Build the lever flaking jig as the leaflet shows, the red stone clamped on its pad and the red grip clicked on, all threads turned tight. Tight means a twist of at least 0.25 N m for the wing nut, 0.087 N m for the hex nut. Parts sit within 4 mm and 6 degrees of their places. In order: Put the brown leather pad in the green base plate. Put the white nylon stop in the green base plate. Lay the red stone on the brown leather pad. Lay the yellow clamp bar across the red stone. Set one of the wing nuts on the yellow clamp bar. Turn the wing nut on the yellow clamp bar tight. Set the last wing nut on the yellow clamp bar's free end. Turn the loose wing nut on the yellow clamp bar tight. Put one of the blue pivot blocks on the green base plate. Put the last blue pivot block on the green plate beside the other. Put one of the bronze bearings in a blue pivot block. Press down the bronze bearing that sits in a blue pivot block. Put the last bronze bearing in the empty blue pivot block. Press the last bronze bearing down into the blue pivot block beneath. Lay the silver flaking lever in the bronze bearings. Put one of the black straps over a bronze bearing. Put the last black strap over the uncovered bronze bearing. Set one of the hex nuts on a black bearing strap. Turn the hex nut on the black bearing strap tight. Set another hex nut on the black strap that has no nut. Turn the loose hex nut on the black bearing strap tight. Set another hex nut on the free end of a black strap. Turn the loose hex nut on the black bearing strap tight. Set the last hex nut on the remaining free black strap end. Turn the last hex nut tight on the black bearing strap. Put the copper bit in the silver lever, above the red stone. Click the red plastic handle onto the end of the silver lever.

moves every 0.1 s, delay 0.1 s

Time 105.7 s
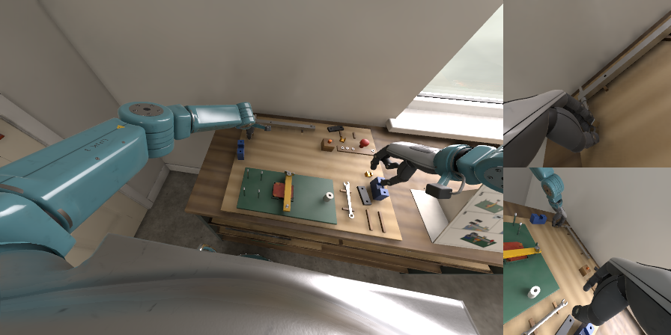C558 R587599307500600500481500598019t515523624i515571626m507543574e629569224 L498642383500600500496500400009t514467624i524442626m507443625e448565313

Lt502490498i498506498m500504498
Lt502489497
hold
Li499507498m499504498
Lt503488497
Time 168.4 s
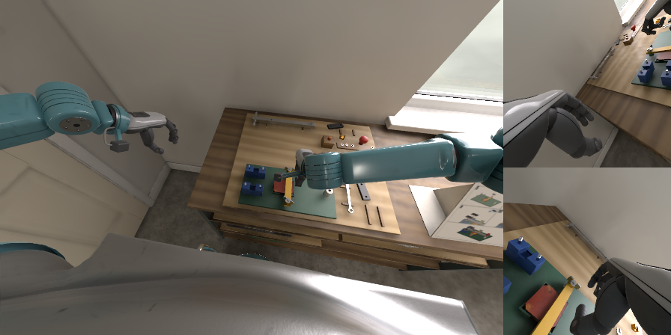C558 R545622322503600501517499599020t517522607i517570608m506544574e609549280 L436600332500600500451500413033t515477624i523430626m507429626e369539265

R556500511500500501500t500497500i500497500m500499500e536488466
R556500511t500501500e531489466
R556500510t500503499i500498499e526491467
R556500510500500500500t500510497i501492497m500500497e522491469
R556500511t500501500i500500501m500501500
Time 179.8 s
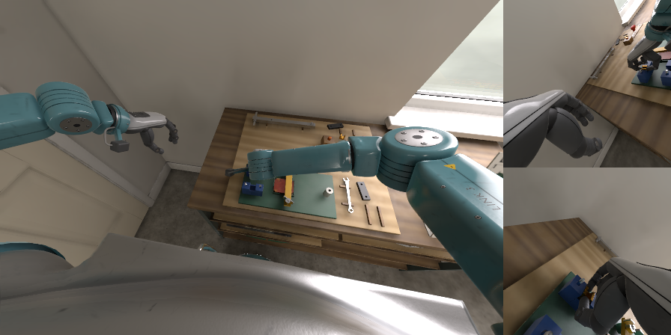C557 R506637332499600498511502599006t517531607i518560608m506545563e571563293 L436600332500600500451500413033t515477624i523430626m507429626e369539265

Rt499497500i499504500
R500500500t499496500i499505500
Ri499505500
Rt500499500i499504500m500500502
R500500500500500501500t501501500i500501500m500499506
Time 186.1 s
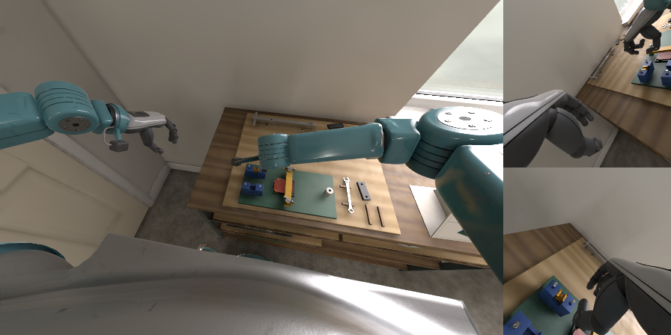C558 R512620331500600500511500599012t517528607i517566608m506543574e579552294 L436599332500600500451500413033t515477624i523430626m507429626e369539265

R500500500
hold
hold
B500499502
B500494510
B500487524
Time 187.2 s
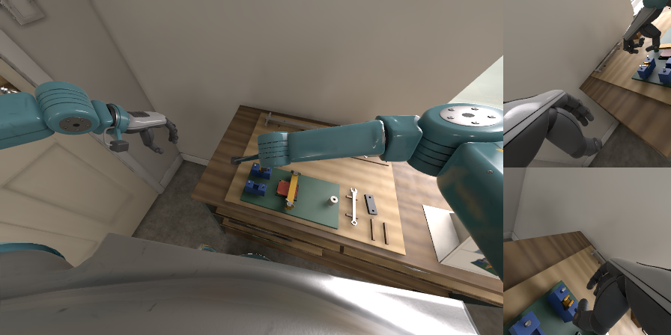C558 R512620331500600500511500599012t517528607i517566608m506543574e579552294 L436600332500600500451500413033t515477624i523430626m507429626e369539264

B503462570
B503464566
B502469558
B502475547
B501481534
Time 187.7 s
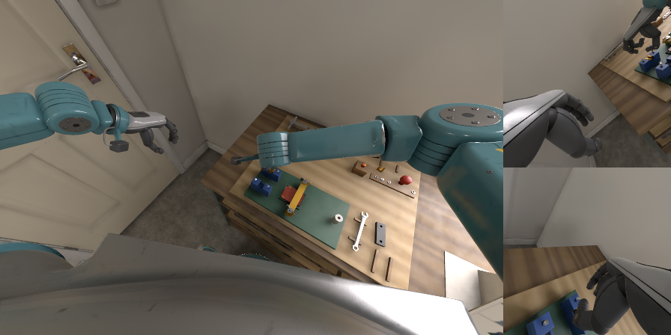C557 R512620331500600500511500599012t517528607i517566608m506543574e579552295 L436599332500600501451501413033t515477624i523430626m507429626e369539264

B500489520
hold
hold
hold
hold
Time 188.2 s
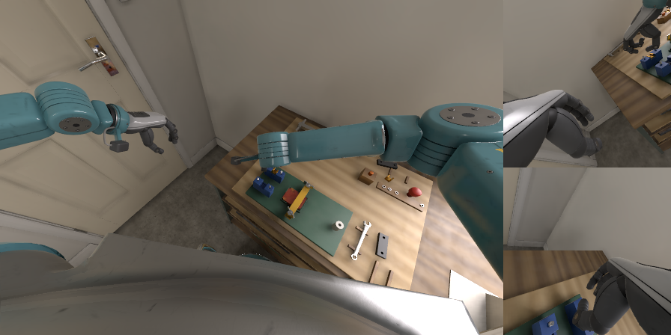C558 R512620331500600500511500599012t517528607i517566608m506543574e579552294 L436600332500600500451500413033t515477624i523430626m507429626e370539265

hold
hold
hold
R507500500500499500500t500496500i500504500
R515500500500497500500
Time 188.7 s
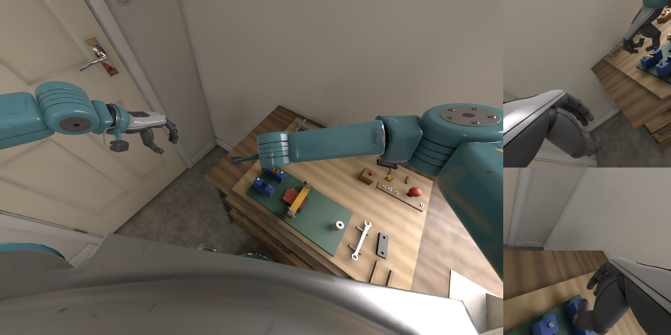C558 R513620331500600500511500599013t517527607i517567608m506544574e580552294 L436600332500600500451500413033t515477624i523430626m507429626e370539264

R529501500500494500500
R542501500500492500500e542492485
R552502500500491500500e550488478
R555501500500490500500e552488472
R557501500500489500500e550488467
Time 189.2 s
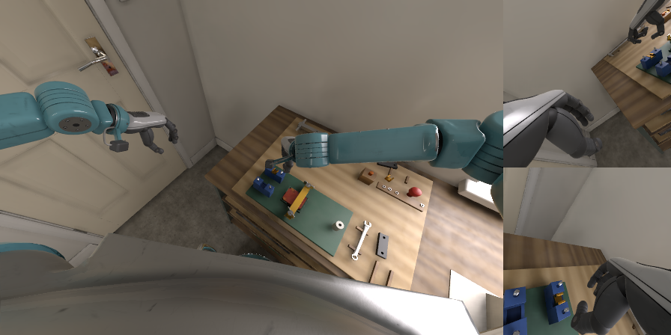C558 R535620331500600500497500600018t517524607i517570608m506544574e602548285 L436600332500600501451501413033t515477624i523430626m507429626e369539265

R557502500500489500500e546488464
R557502500500490500500e540488463
R557502500499490500500e535488463
R557501500499490500500e529486465
R557501500500489500500e524487466
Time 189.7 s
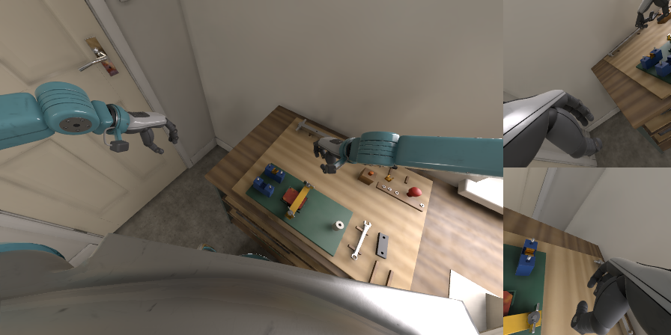C558 R565621331500600499477501597018t517524607i517570608m506544574e622541266 L436600332500600500451500413033t515477624i523430626m507429626e369539264

R557501500500489500500e518486471
R557502500500489500500e515491473
R554502500500490500500e512497476
R552502500500490500500e509502480
R551501501500490499500e507510482
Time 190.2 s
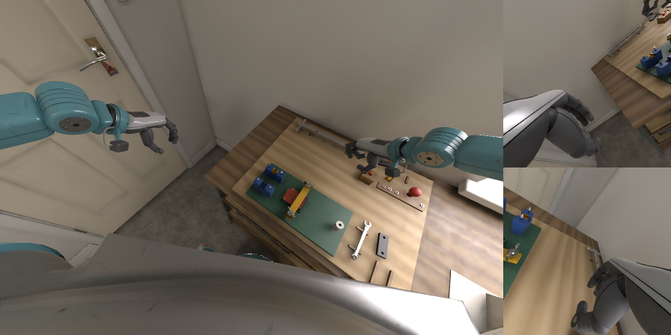C558 R591622331500600500461500592018t517524607i517570608m506544574e629538254 L436600332500600500451500413033t515477624i523430626m507429626e369539264

R551501501500490499500e506518483
R552502499500490500500
R554502499500489500500
R555502500500489500500
R553504501500489500500
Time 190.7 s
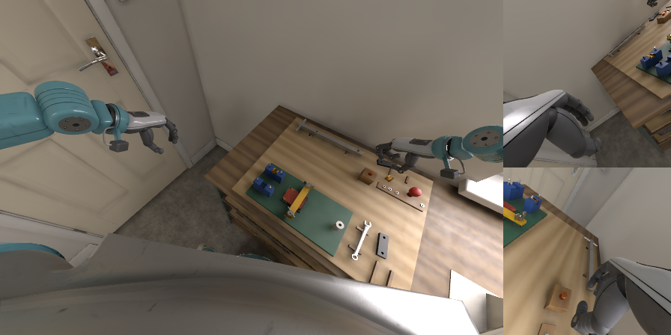C558 R619622331500600500446500584018t517524607i517570608m506544574e632545247 L436599332500600500451500413033t515477624i523430626m507429626e369539264

R545510500500491500500
R530520500501494499500
R517525500501497499500
R507522500500499499500
R502514500
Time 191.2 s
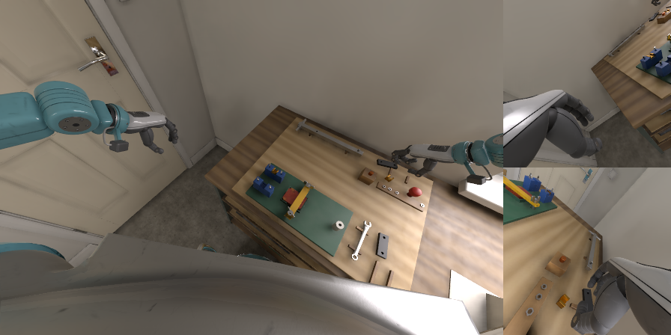C558 R636632331499600500436500577018t517524607i517570608m506544574e626556256 L436599332500600500451500413033t515477624i523430626m507429626e369539264

hold
hold
R500500500
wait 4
R498504499500501500500
R496508497500502500500
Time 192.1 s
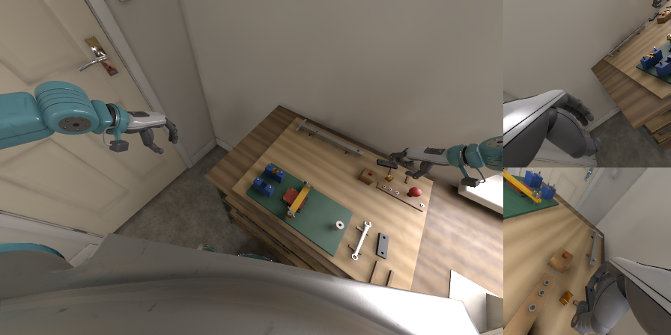C558 R636633331500600500436500577018t517524607i517570608m506544574e625557257 L436599332500600500451500413033t515477624i523430626m507429626e369539264

R494515495500504500500
R493519494500505500500e502503493
R494520495500504500500e500505497
R497517497e497507501
R499515499
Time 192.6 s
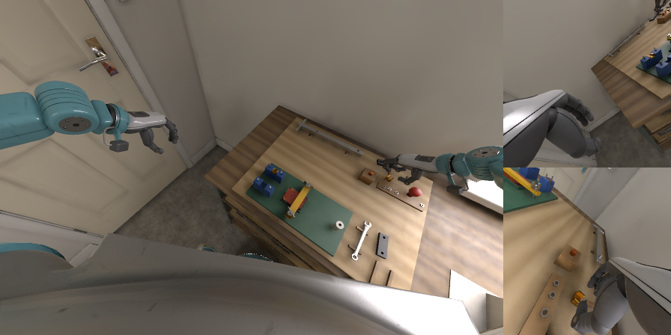C558 R633642328500600500441500581018t517524607i517570608m506544574e625560254 L436599332500600500451500413033t515477624i523430626m507429626e369539265

R500511500
R500506500
hold
R500500500
Rt500503500i500497500
Rt500505500i500495500
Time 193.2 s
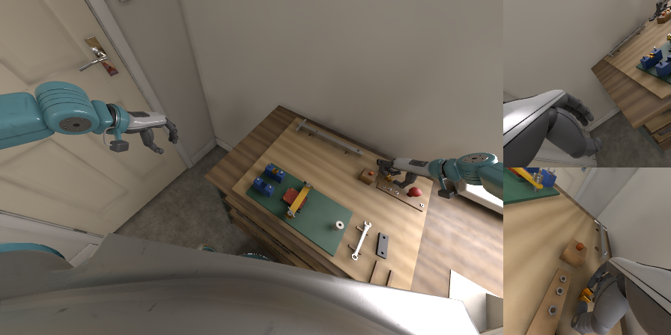C558 R633646328500600500441500581017t517525607i517569608m506544574e624562256 L436600332500600500451500413033t515477624i523430626m507429626e369539265

Ri500495500
Ri500495500
Rt500502500i500495500
Ri500495500
Rt500502500i500497500
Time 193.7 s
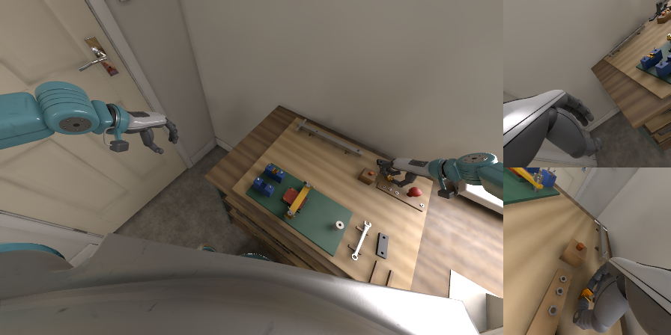C558 R633646328500600500441500581009t517529607i518563608m506544574e624562256 L436600332500600500451500413033t515477624i523430626m507429626e369539265

Rt500500499i500499499
Rt501502498i501497498m500500497
Rt501504497i501495497
Rm500500497
Rt500505498i501494497m500500497
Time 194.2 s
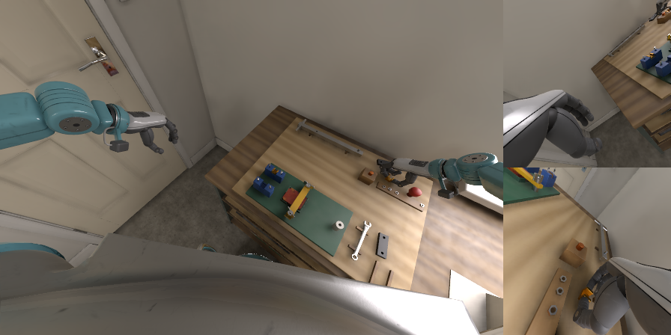C558 R633646328500600500441500581007t518530606i518562608m506544572e624562255 L436600332500600500451500413033t515477624i523430626m507429626e369539265

Rm500500497
Rm500500497
Rm500500497
hold
R500497500i501493497m500500497
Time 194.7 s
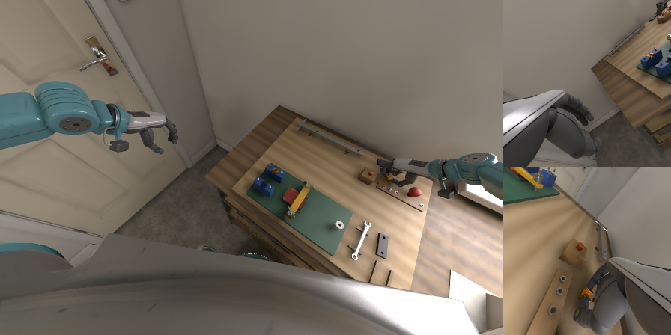C558 R633646328500600500441500581007t518531606i518562608m506544567e624562255 L436600332500600500451500413033t515477624i523430626m507429626e369539264

R500492500
R500484500m500500497
R500474500
R498464500
R493455499m500501499
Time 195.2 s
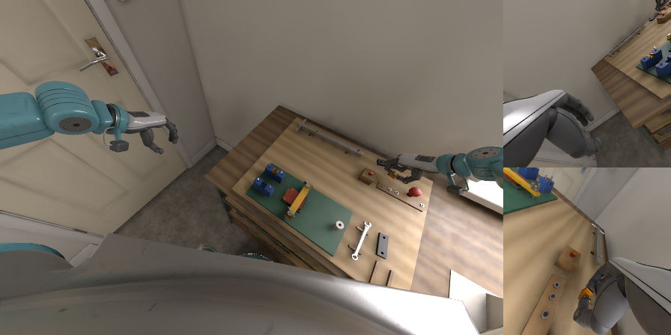C558 R633635328500600500441500581007t518531606i518562608m506544563e628555251 L436600332500600500451500413033t515477624i523430626m507429626e369539264

R480461498
R462477497
R450491497
R445497497e502490497
R445499496
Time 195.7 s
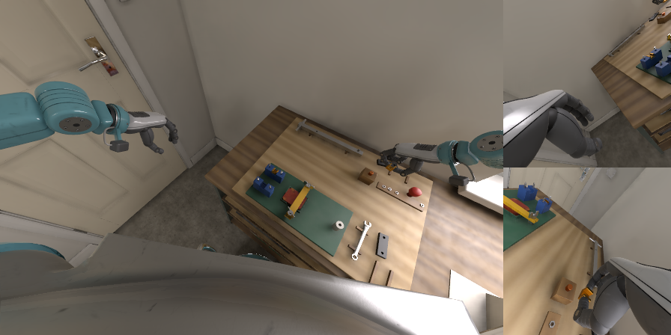C558 R614624327501600500441501581007t518531606i518562608m506545563e632547244 L436600332500600500451500413033t515477624i523430626m507429626e369539265

R444500496
R444500496
R445500497
R446500497e494496518
R445500496e492498521
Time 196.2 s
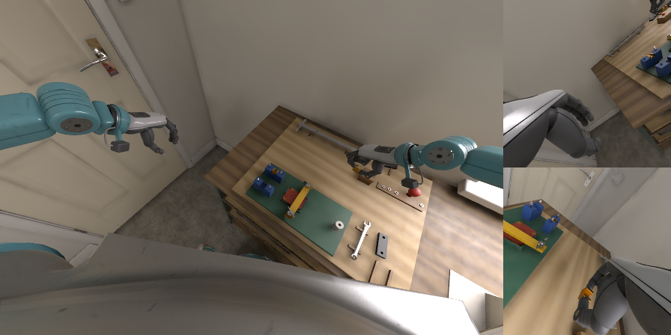C558 R585624325500600500441500581007t518531606i518562608m506545563e631544250 L436600332500600500451500413033t515477624i523430626m507429626e369539265

R447500496e491503521
R452500497
R462500498500501501500
R474499499
R486500499
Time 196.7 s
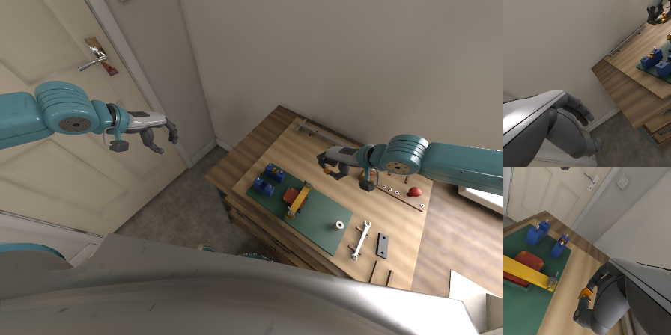C558 R562624323500600500442500581007t518531606i518562608m506545563e626547259 L436599332500600500451500413033t515477624i523430626m507429626e369539264

R495500499
hold
hold
B500501499
B499506492
B498514479
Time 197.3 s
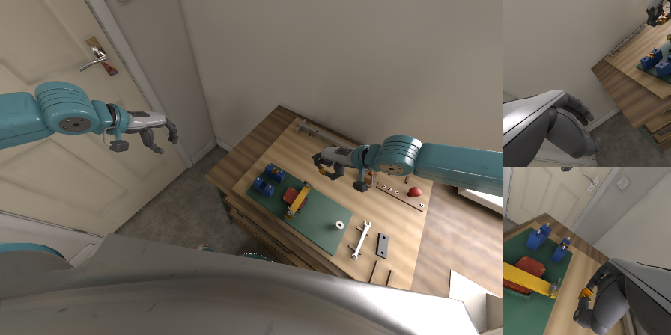C558 R561624323500600500442500581007t518531606i518562608m506545563e626547260 L436599332500600500451500413033t515477624i523430626m507429626e369539265

B496525464
B495534450
Rt499504498 B495541440
B494545434
B494548430
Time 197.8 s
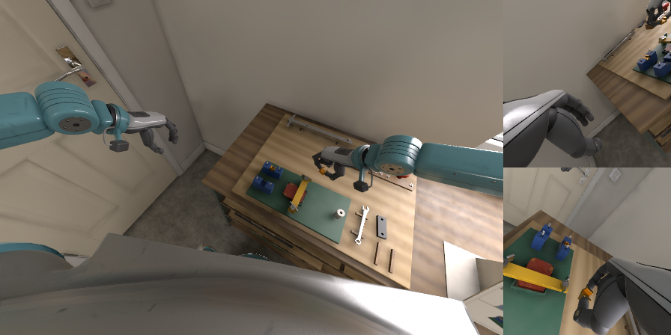C557 R561624323499600500442500581007t518531606i518562608m506545563e626547260 L436599332500600500451500413033t515477624i523430626m507429626e369539265

B494548430
B495545433
B495540440
B496534451
B497525463
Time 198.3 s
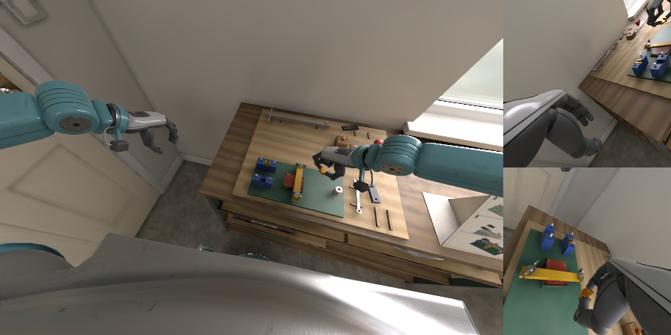C558 R561624323500600500442500581007t518531606i518562608m506545563e625547257 L437600332500600500451500413033t515477624i523430626m507429626e369539267

B498515477
hold
hold
hold
hold
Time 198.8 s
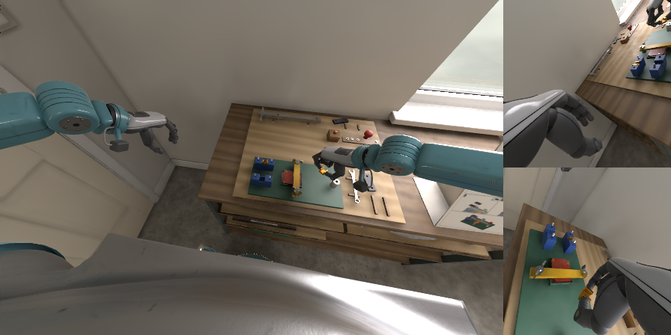C558 R561624323500600500442500581007t518531606i518562608m506545563e626547260 L436599332500600500451500413033t515477624i523430626m507429626e369539265

hold
hold
R500500500
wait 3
R500504500
R499510500
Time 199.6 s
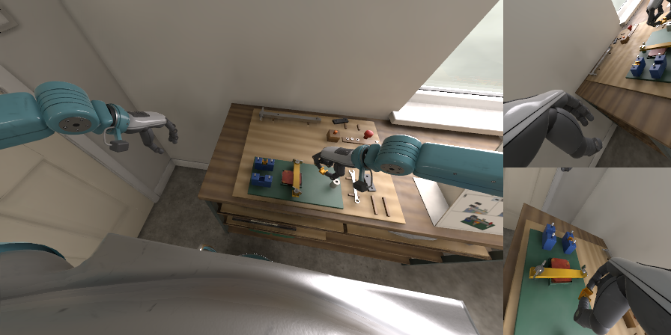C558 R561624323500600500442500581007t518531606i518562608m506545563e626548260 L436600332500600500451500413033t515477624i523430626m507429626e369539264

R498519500
R498526500
R498529499
R499529499
R499522499
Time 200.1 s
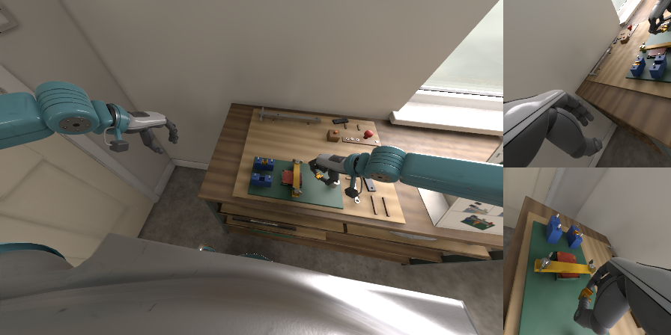C558 R560634323500600500442500581007t518531606i518562608m506545563e623553261 L436600332500600500451500413033t515477624i523430626m507429626e369539264

R499514500
R500506500
hold
hold
hold
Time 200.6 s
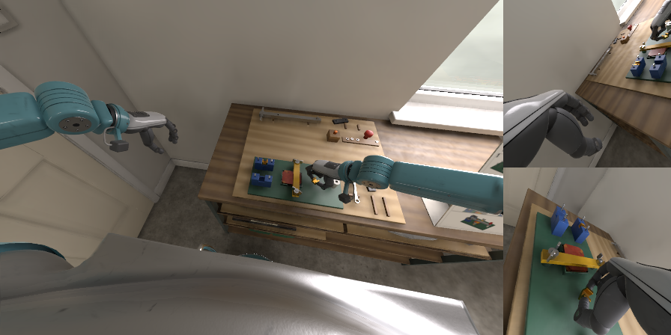C558 R560641323500600500442500581007t518531606i518562608m506545563e622558262 L436599332500600500451500413033t515477624i523430626m507429626e369539264

R500501500
R500503500
R500505501500500499500
R500506501
R500506500
R500505500
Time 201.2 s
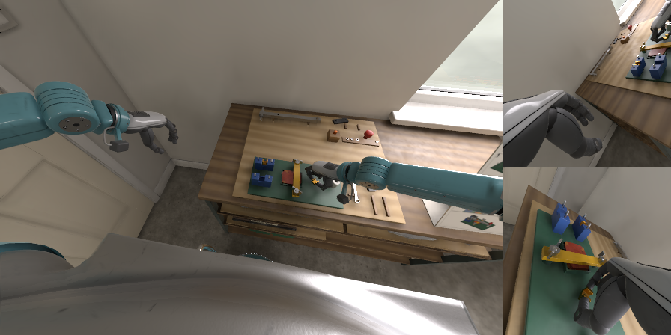C558 R560643323500600500442500581007t518531606i518562608m506545563e621559262 L436600332500600500451500413033t515477624i523430626m507429626e369539264

hold
R500499500
hold
hold
hold
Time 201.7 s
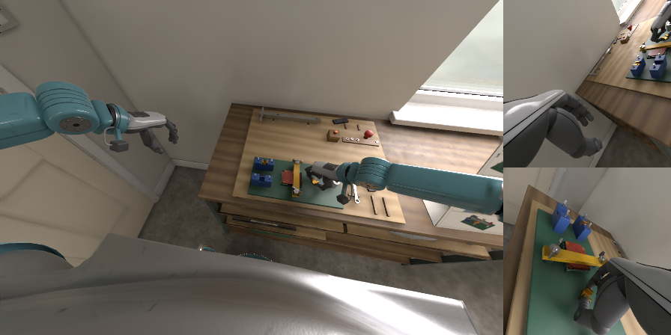C558 R560643323500600500442500581007t518531606i518562608m506545563e621559262 L436600332500600500451500413033t515477624i523430626m507429626e369539264

R500500500
hold
Rt500502499i501495498
Rt500501500i500499500
Rt500499500i500501500
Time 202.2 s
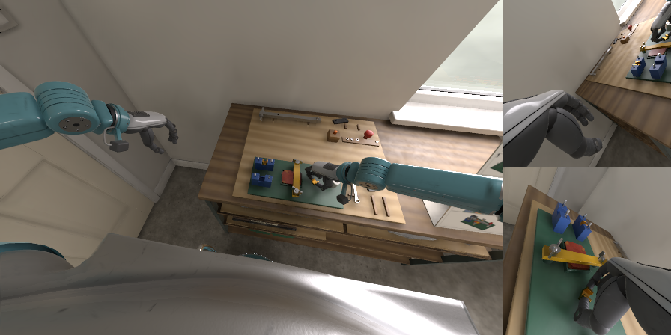C558 R560643323500600500442500581007t518531607i518562608m506545563e621559262 L436599332500600500451500413033t515477624i523430626m507429626e369539265

Rt500498500i500502500
Rt500497500i500502500
Rt500497500i500503499
Rt499494500i499506499m500499504
Rt499496500m500499506
Rm500500506
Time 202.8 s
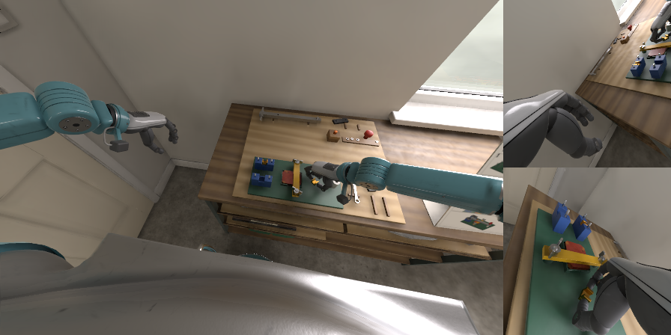C558 R560643323500600500442500581016t517525607i517568607m506544565e621559262 L436600332500600500451500413033t515477624i523430626m507429626e369539264

Rm500500506
Rm500500506
hold
hold
hold
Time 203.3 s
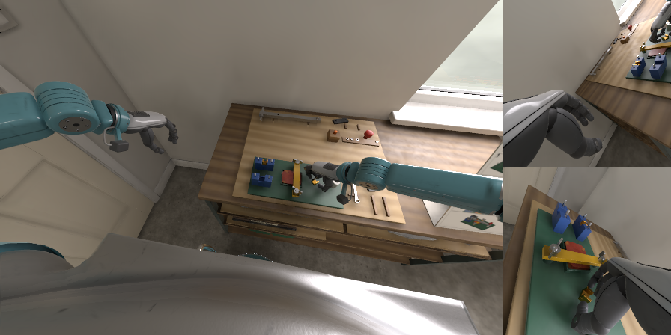C558 R560643323500600500442500581018t517524607i517570607m506544574e621559262 L436600332500600500451500413033t515477624i523430626m507429626e369539264

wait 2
R500499500
R500498500
R500495500
R500491500
R500488500
R500487500
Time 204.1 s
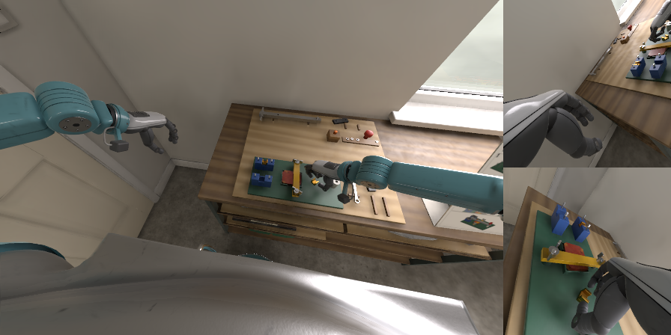C558 R560641323500600500442500581018t517524607i517570607m506544574e622558262 L436600332500600500451500413033t515477624i523430626m507429626e369539264

R500489500
hold
hold
hold
R500496500500501500500t500501499
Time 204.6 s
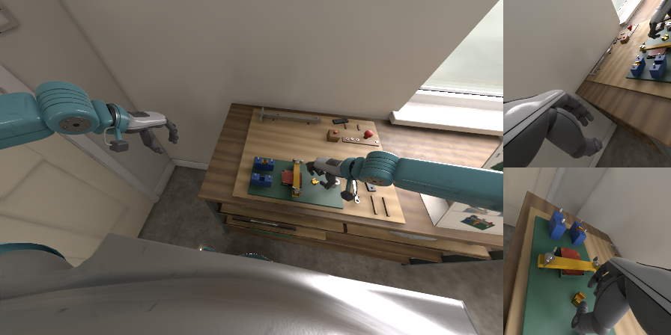C558 R560637323500600500442500581018t517524607i517570607m506544574e623556261 L436600332500600500451500413033t515477624i523430626m507429626e369539264

R500491500500504500500t500504499i500497499m500500499
R501490499500509500500t500501500i500499500m500500501
R501493498500514500500t500502500i500498500m500500499
R501496499500517500500t501504499i501496499m500500497
R501498499500518500500t500499500i500499500m500500501
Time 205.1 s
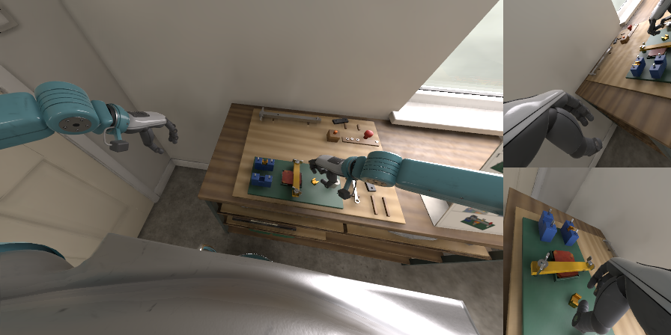C558 R560633323500600500458500591013t517527606i517567607m506544573e624558259 L436599332500600500451500413033t515477624i523430626m507429626e369539265

R501499499500519500500t500499501i500501501m500500502
R501500499500519500500t500498501m500500502
R501500499500519500500e495508503
R501500498500519500500
R500500498500519500500
